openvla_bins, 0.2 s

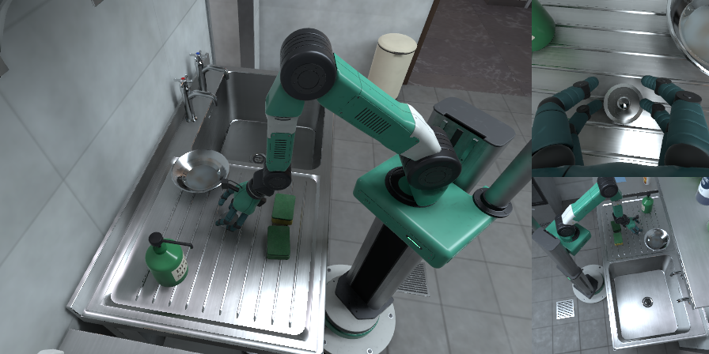R -121 113 984, -60 50 62, 3 -76 65, 56, tips 18 -36 147, 18 36 147, -18 36 147, -18 -36 146. Camera 1139, 1 -65 -76

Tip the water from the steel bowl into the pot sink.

131 116 116 130 126 126 113 128 128 128 128 128 128 128 128 128 128 128 128
